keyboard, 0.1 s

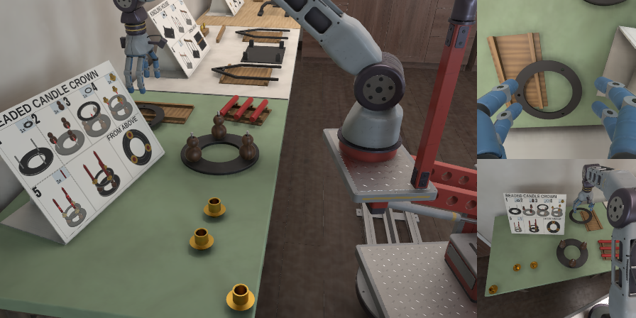R -290 482 1259, 4 100 3, -22 4 -97, 99, tips 18 -58 147, 18 58 147, -18 58 147, -18 -58 147. Base. Camera 644, 0 52 86, 100 0 0

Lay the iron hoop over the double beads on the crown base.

> a13 f12 w12
